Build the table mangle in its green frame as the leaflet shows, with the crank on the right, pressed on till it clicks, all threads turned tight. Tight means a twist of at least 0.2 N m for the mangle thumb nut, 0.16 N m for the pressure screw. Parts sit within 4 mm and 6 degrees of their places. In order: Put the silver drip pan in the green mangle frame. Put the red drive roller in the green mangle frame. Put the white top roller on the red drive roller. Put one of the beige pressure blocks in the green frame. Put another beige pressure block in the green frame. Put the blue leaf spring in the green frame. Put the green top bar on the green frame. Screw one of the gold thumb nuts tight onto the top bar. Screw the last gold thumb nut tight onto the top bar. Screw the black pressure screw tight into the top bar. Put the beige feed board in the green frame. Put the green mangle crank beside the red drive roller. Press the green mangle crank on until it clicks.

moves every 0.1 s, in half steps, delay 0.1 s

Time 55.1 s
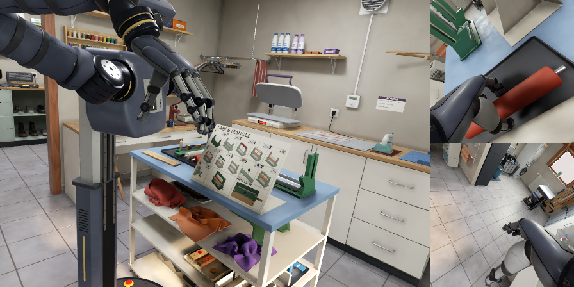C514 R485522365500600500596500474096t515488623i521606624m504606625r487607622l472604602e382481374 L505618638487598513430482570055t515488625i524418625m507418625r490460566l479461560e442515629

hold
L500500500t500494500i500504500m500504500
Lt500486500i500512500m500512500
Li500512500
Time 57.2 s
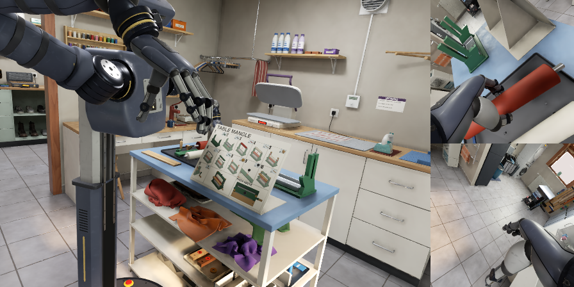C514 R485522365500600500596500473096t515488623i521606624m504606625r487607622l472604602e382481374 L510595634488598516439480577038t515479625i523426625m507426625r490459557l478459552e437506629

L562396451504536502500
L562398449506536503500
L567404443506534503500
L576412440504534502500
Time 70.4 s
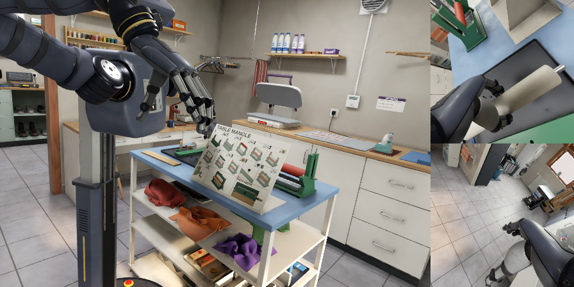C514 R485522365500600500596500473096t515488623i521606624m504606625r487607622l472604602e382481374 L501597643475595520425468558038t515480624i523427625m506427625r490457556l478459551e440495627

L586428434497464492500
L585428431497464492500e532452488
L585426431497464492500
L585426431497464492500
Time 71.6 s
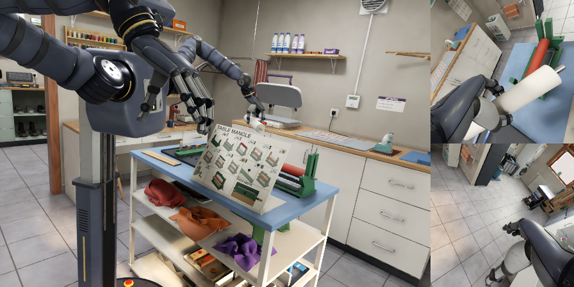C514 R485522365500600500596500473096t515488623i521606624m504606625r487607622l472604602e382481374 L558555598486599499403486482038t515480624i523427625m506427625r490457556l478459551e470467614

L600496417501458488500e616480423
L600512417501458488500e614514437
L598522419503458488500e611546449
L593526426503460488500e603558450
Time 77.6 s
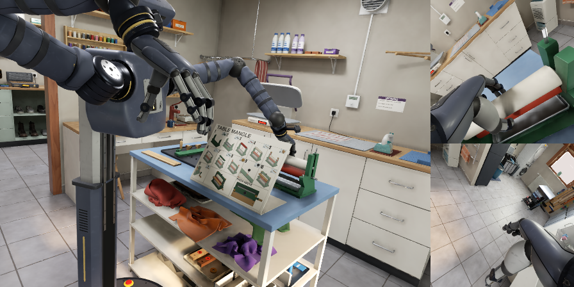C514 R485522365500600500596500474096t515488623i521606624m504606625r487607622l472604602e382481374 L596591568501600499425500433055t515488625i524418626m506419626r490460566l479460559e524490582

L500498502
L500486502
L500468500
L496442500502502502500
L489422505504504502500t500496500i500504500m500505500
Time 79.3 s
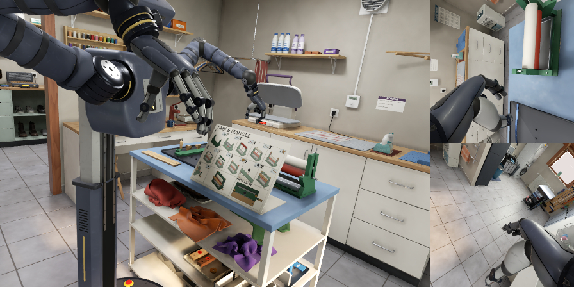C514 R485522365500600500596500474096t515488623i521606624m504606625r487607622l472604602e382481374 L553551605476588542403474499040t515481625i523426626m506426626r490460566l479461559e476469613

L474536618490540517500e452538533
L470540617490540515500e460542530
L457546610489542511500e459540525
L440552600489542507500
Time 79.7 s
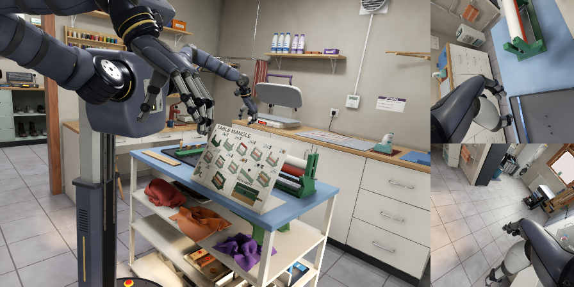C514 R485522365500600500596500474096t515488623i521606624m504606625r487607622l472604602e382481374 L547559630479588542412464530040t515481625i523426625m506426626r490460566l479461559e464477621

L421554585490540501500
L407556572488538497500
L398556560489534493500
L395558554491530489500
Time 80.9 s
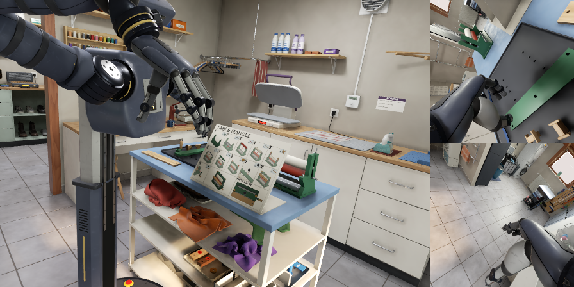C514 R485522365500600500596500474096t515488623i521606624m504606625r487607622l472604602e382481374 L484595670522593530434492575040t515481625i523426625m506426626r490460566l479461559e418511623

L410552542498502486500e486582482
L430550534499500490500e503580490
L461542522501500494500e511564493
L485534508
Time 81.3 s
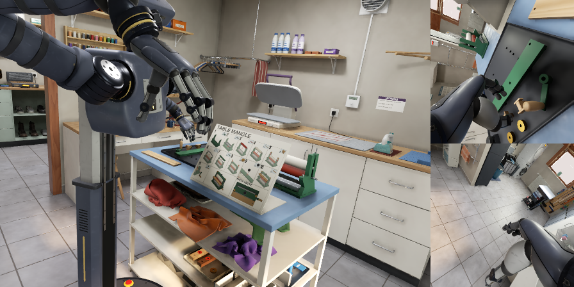C514 R485522365500600500596500474096t515488623i521606624m504606625r487607622l472604602e382481374 L466606679533590529435500576040t515481625i523426625m506426626r490460566l479461559e414529619

L498518502
hold
hold
hold
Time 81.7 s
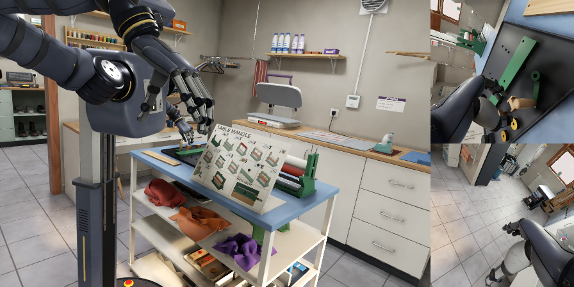C514 R485522365500600500596500473096t515488623i521606624m504606625r487607622l472604602e382481374 L466609679533590529435500576040t515481625i523426625m506426626r490460566l479461559e415534618

L504512500500502500500
L506526499
L506534501500502500500
L504532500t500494500i500505500m500505500e520534498
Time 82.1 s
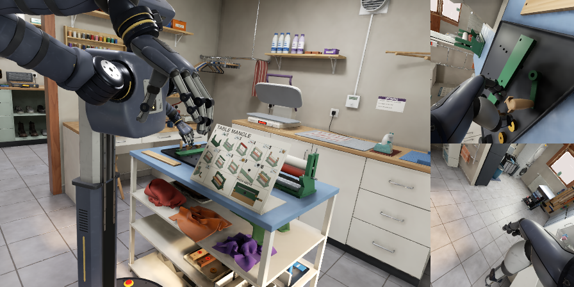C514 R485522365500600500596500473096t515488623i521606624m504606625r487607622l472604602e382481374 L466613679534590528436500577040t515481625i523426625m506426626r490460566l479461559e417536619

L502520498t500487500i500512500m500512500
Lt500496500i500504500m500504500
L500500498t500491498i500504499m500504498r500500499l500500499
Lt502479493i499508497m500508496r500500497l500500497
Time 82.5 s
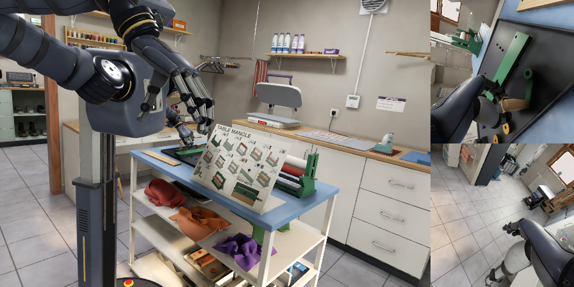C514 R485522365500600500596500474096t515488623i521606624m504606625r487607622l472604602e382481374 L467616679534590528436500577028t515475625i524432626m506432626r490460566l479461559e419541618

Lt503469488i498514495m500514494
Li498515495r500500497l501499497
Li498516495m499515494r500500497
Lr500500497l501499498
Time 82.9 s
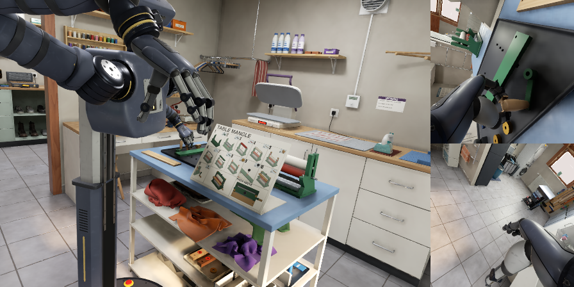C514 R485522365500600500596500474096t515488623i521606624m504606625r487607622l472604602e382481374 L467617679534590528436500577024t515471624i524433625m507432625r490460562l479460556e419540618

L500496500r500500497l500500498
L500484500
L500468500r500499497l500500498
L506446497
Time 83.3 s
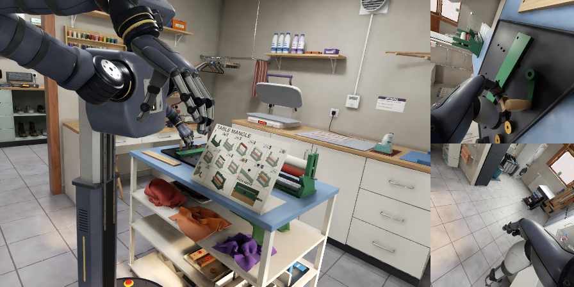C514 R485522365500600500596500474096t515488623i521606624m504606625r487607622l472604602e382481374 L467614679534590528436500577024t515471624i524433625m506433625r490460559l479460554e419540618

L520432488500504500500
L545438475500508500500r499499499l500499499
L573452462500510500500e492468503
L594464451500512498500e503470508
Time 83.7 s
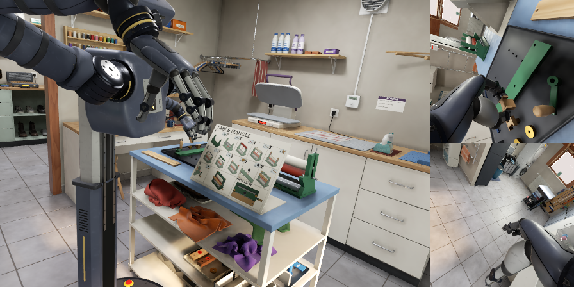C514 R485522365500600500596500473096t515488623i521606624m504606625r487607622l472604602e382481374 L474601675534590527439499579024t515471624i524433625m506433625r490459557l478459552e413532618

L607468446502514498500r500499499l500499499
L608468442502512498500
L606466438500510498500
L603464434500508498500e528478517
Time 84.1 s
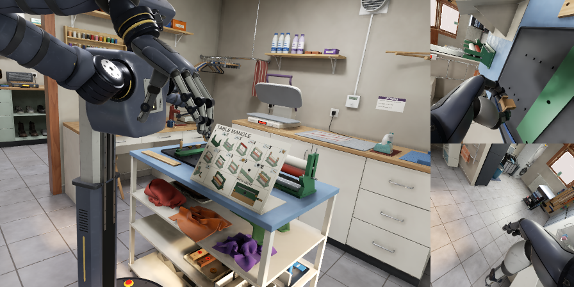C514 R485522365500600500596500473096t515488623i521606624m504606625r487607622l472604602e382481374 L497594663537589525446499584024t515471624i524433625m506433625r490458556l478458551e416527620

L601464429500506498500e530474518
L597462425e534474518
L594458422498498498500e532468516
L590456420498494498500e538466517
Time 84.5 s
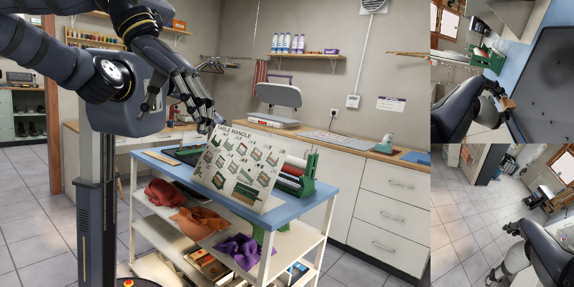C514 R485522365500600500596500473096t515488623i521606624m504606625r487607622l472604602e382481374 L519586647538589524449499586024t515471624i524433625m506433625r490458556l478458551e422521624

L586458418498494500500e539466515
L585456415498492498500
L585456413498492498500
L585456413498492500500
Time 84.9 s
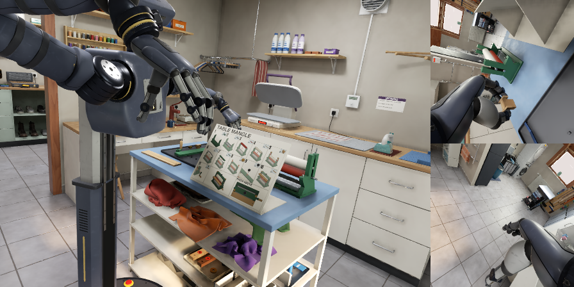C514 R485522365500600500596500473096t515488623i521606624m504606625r487607622l472604602e382481374 L538576629538589525444500583024t515471624i524433625m506433625r490458556l478458551e432513628

L585456413498490500500
L585456413498490498500
L585456415496490498500
L582456419496490500500
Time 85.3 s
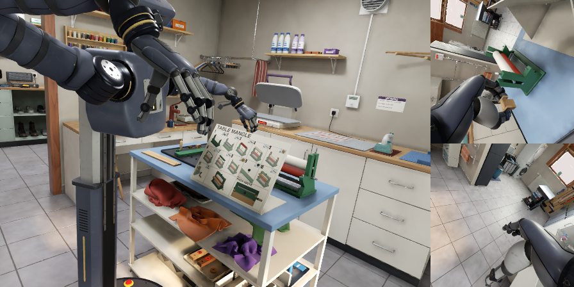C514 R485522365500600500596500474096t515488623i521606624m504606625r487607622l472604602e382481374 L556567610536589527439501579024t515471624i524433625m506433625r490458556l478458551e448507630

L576462422498492500500
L562484439498494498500
L543506457498494498500
L523522479
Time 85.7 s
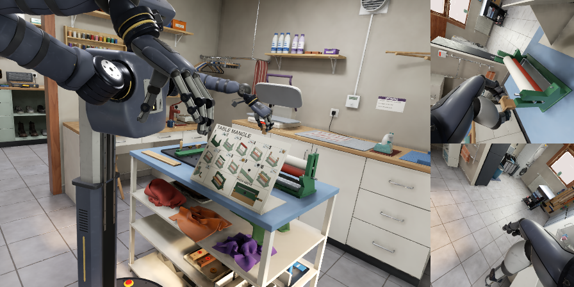C514 R485522365500600500596500473096t515488623i521606624m504606625r487607622l472604602e382481374 L571561595535590527435503576024t515471624i524433625m506433625r490458556l478458551e465509629

L507528493
L500520500
hold
hold
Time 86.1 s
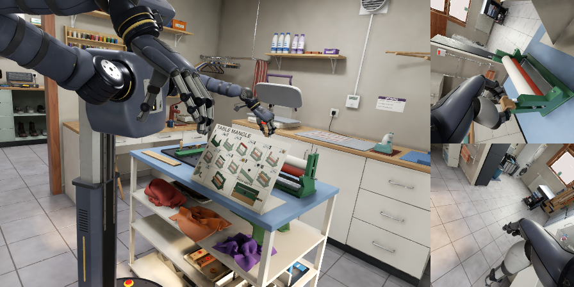C514 R485522365500600500596500473096t515488623i521606624m504606625r487607622l472604602e382481374 L573566593535590527434503575024t515471624i524433625m506433625r490458556l478458551e469510628

hold
L500510500500502504500
L502518500501502506500
L502524498501502506500
L502526500
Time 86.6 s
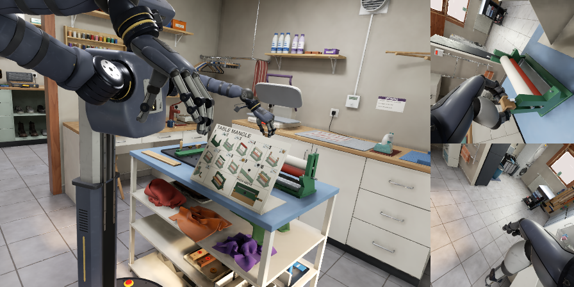C514 R485522365500600500596500473096t515488623i521606624m504606625r487607622l472604602e382481374 L573568593533590527434501575024t515471624i524433625m506433625r490458556l478458551e471510628

L502522500
L500516498
L500510498
hold
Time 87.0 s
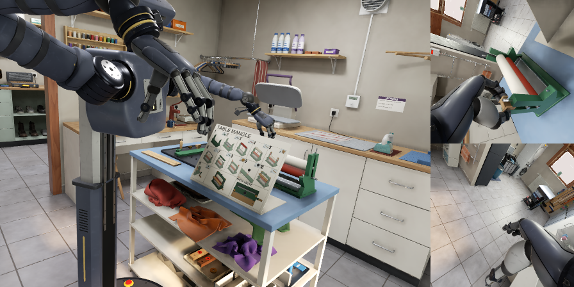C514 R485522365500600500596500474096t515488623i521606624m504606625r487607622l472604602e382481374 L574573593532591527435500576024t515471624i523433625m506433625r490458556l478458551e472511628

hold
L500504502
L498504504
hold
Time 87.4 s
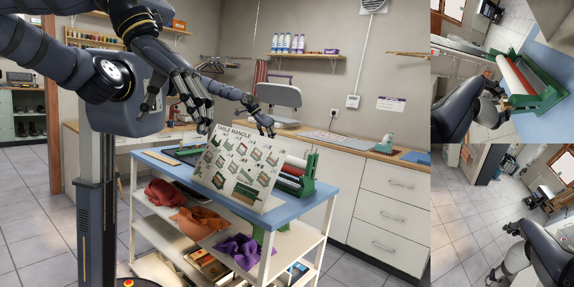C514 R485522365500600500596500474096t515488623i521606624m504606625r487607622l472604602e382481374 L574573593532591527435500576024t514471624i523433625m506433625r490458556l478458551e472511628

L498506504
L498506504t505472489r500499500
L498508504
L500512502
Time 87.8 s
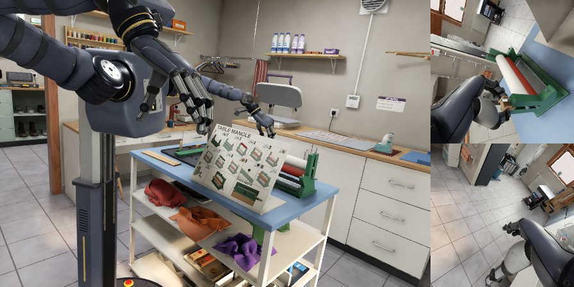C514 R485522365500600500596500473096t515488623i521606624m504606625r487607622l472604602e382481374 L574573593532591527435501576024t514471624i523433625m506432625r490457556l478458551e472511628

L500520502
L500528502
L500540502
L502548504
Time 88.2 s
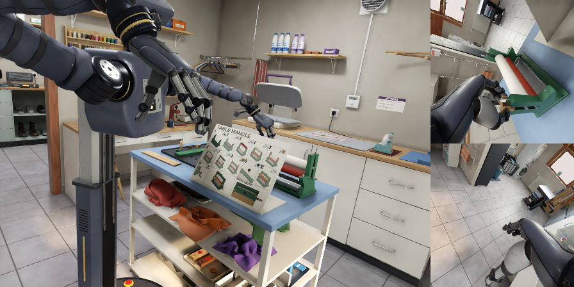C514 R484522364500600500596500473096t515488623i521606624m504606625r487607622l472604602e382481374 L574574593533590527435501576024t513472623i523434625m506432625r490457556l478458551e472511627

L502548504t508471490m499516494
L504530504i498511497m499513495
L503530506t504475490m500512496
Lm500513495
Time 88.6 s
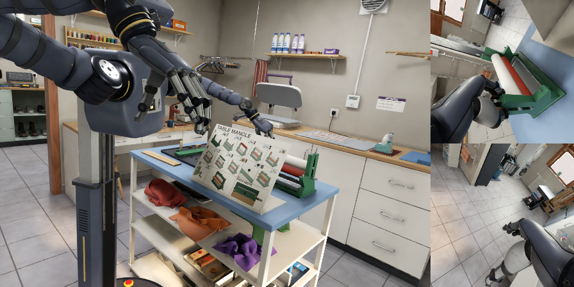C514 R484522364500600500596500474096t515488623i521606624m504606625r487607622l472604602e382481374 L573580592533590527435501576014t515466622i523439624m505436624r490457556l478458551e474512627

Lt503476490
L500512504t503477490i499511496m500510496
hold
L500508502
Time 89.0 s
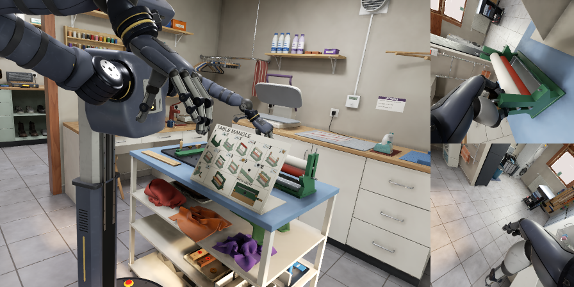C514 R485522364500600500596500473096t515488623i521606624m504606625r487607622l472604602e382481374 L574581593533591527435501576009t515463622i522439624m506439623r490457556l478458551e474512627

L500506500
L498506502
L498506504
L499508506
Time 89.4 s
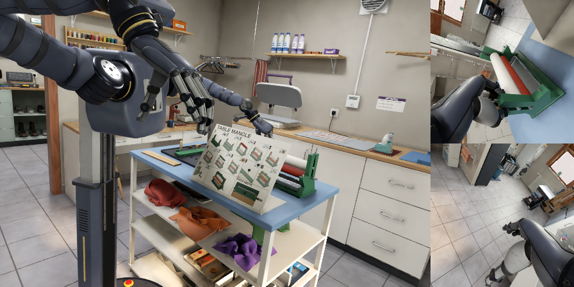C514 R485522365500600500596500473096t515488623i521606624m504606625r487607622l472604602e382481374 L574581593533591527435501576009t515463622i522439624m507439623r490457556l478458551e474512627

hold
L501508506
L504508504
L504510502
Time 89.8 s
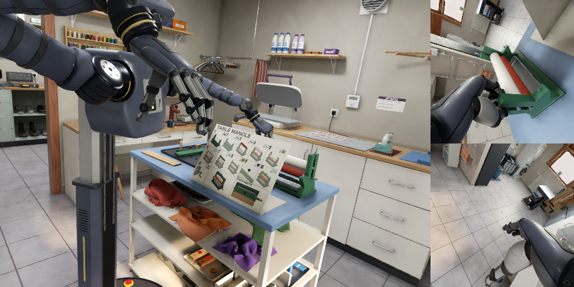C514 R485522364500600500596500473096t515488623i521606624m504606625r487607622l472604602e382481374 L574581593532591527435501576009t515463622i522439624m507439623r490457556l478458551e474512627

L502510500
L500512502
hold
L500512504
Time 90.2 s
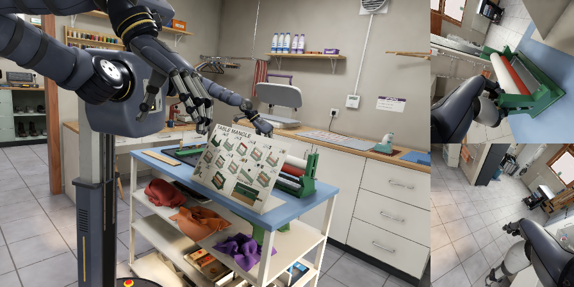C514 R485522365500600500596500474096t515488623i521606624m504606625r487607622l472604602e382481374 L574581593533591527435501576009t515463622i522439624m507439623r490457556l478458551e474512627

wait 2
L500510502
hold
L500508500
L498506498
L496506502
L496506504
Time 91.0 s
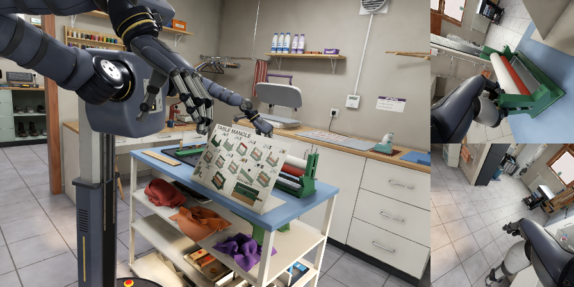C514 R485522365500600500596500474096t515488623i521606624m504606625r487607622l472604602e382481374 L574581593532591527435501576009t515463622i522439624m507439623r490457556l478458551e474512627

L497508506
L501508508
L503508506
L505508505
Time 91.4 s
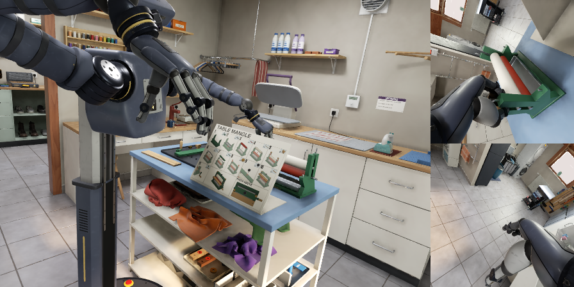C514 R485522364500600500596500473096t515488623i521606624m504606625r487607622l472604602e382481374 L574581593533591527435501576009t515463622i522439624m507439623r490457556l478458551e474512627

L504510500
L502510498
L502512500
L500512504
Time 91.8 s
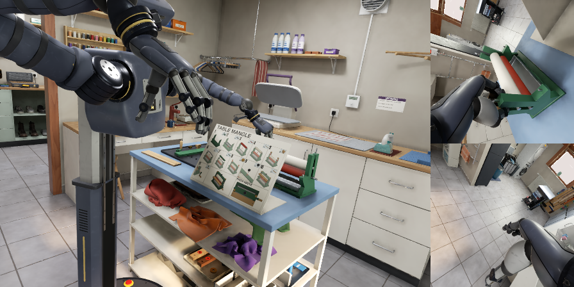C514 R485522365500600500596500474096t515488623i521606624m504606625r487607622l472604602e382481374 L574581593533591527435501576009t515463622i522439624m507439623r490457556l478458551e474512627

hold
Lt504478491m499511496
hold
hold
L500510502t502488496i500506499m499506498
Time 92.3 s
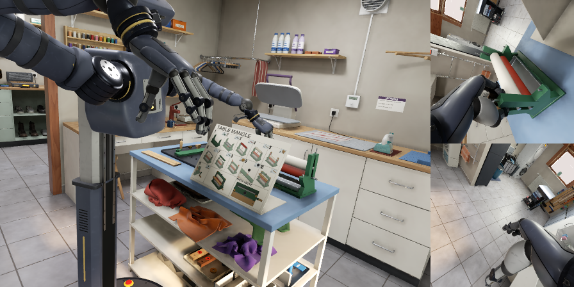C514 R485522364500600500596500473096t515488623i521606624m504606625r487607622l472604602e382481374 L574581593533591527435501576009t515463622i522439624m506439623r490457556l478458551e474512627

L500508502t500500499i500501500m501500500
L500504502t500502500i500499500m500499500
L500500500t500503500i500497500m500497500
L498496500t500504501i500496500m500496500
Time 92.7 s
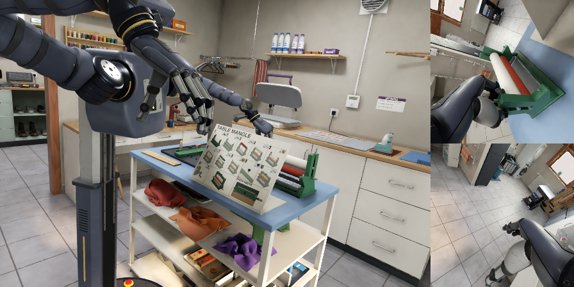C514 R485522365500600500596500473096t515488623i521606624m504606625r487607622l472604602e382481374 L574581593532591527435500576011t515464622i523437624m507437624r490457556l478458551e474512627

L498492500t500512501i500491500m500492500r500501502l500501501
L500490500t501515502i500493501m500492501r500500504l501502505
L500490500i501495501r500501504l500501503
L500490500t500505501m500497501r500503504l501502505
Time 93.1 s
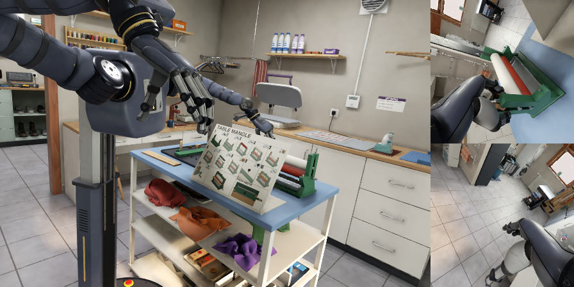C514 R485522365500600500596500474096t515488623i521606624m504606625r487607622l472604602e382481374 L573579593532591527435500576033t515477623i523429625m506429624r490458559l478459554e474512627

L500492500i501499500r500503504
L500492502i500499500l501501504
L500492502r500500502l500500502
L500494500r500500502l500500502
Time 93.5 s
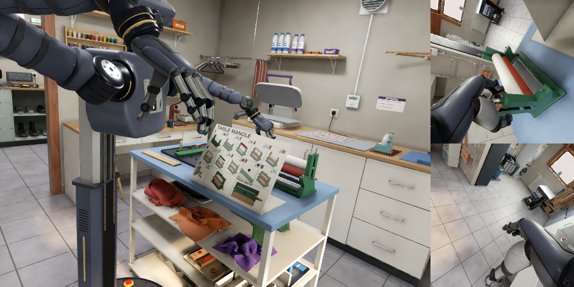C514 R485522365500600500596500474096t515488623i521606624m504606625r487607622l472604602e382481374 L573577593532591527435500576037t515480624i524427625m506427625r490461564l479461558e473511627

L500494500
L500494500r500499502
hold
L500498500
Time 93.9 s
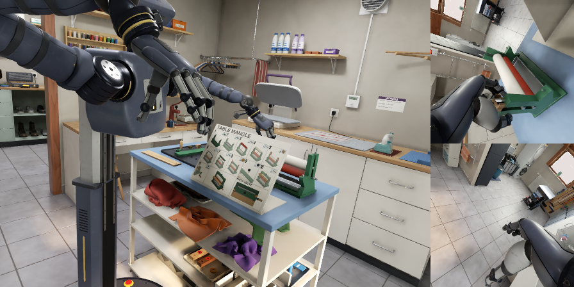C514 R485522365500600500596500474096t515488623i521606624m504606625r487607622l472604602e382481374 L573576593532591527435500576037t515480624i524427625m506427625r490460566l479461560e473511627

hold
hold
hold
L500500502496500504500
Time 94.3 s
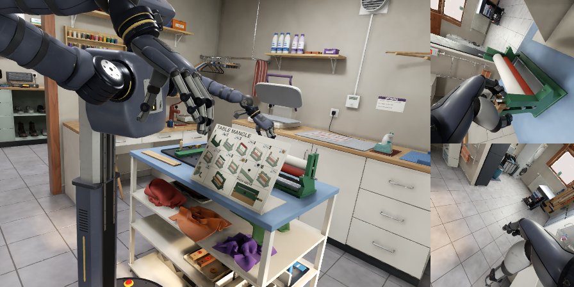C514 R485522365500600500596500474096t515488623i521606624m504606625r487607622l472604602e382481374 L573576593532591527435500576037t515480624i524427625m506427625r490460566l479461560e473511627

L500500504491500509500
L500500504488500513500
L500500504488500513500
L500498504488500513500
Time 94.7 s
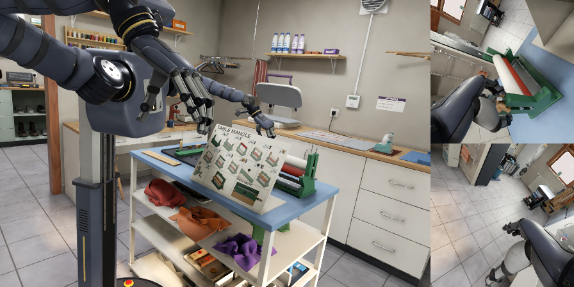C514 R485522365500600500596500473096t515488623i521606624m504606625r487607622l472604602e382481374 L573576593526594521435501576038t515480624i524427625m506427625r490460566l479461560e474512627

L497498506488500515500
L497500506488500513500
L500502504491500511500
hold
